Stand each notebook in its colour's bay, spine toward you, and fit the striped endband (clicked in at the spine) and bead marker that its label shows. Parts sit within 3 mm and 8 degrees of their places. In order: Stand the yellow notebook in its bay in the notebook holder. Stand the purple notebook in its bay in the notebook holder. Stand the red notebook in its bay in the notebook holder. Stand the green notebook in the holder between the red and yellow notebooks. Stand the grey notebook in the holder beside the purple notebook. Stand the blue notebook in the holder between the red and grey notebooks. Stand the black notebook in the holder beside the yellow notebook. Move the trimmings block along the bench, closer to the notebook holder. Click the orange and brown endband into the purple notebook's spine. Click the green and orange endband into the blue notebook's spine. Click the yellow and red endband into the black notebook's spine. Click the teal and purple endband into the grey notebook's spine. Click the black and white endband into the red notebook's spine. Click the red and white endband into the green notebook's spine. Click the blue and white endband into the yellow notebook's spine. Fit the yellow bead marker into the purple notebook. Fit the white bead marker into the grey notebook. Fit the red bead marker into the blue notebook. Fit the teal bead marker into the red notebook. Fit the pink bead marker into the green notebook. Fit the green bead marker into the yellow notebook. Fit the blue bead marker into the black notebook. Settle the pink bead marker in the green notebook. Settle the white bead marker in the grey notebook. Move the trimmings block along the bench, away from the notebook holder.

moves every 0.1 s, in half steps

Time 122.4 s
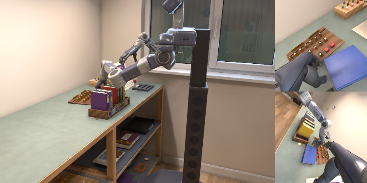C516 R490580741488599504425493434096t515472613i521623612m504625613r487624610l472617592e570581771 L447627703536593507586470459023t515479624i515427625m507457574r490460566l479461560e477578614

R468540474498534498500m500495504r500496503 L498438492500504502500
R468542476498536498500t500503502m500496503 L502424498501506504500e484464499
R470540476498536498500 L503406497501508504500e480452500
R470540474498536498500 L503392495501510506500
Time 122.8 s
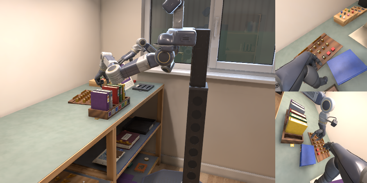C516 R483590736491600504410494456096t515473614i521619616m504620617r488620613l472616593e567587767 L446611703534594506585472455025t515481624i515425625m507457574r490460566l479461560e473571613

R470540474498536498500t500501501 L505388493501512506500
R470540474496536499500t500506503i500495502m500497501e477518487 L506390482500514508500
R470538476496536499500t500501500i500500501m500499500 L507394466500516510500
R470538476498536498500i500501500m500501500 L511408445502518510500e487462458
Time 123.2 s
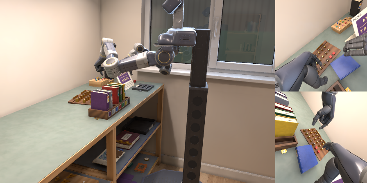C516 R476599731494600503402495483096t515477616i521616617m504618618r488620613l472616593e562591764 L447587699528596503581478446025t515481624i515425625m507457574r490460566l479461560e470561611

R470538474498536498500m500501500 L516428421502520510500
R470540474498536498500m500501500 L518450402501522512500
R470540476498536498500 L520470393501522514500
R470540476498536498500 L520486392501522512500e520526402
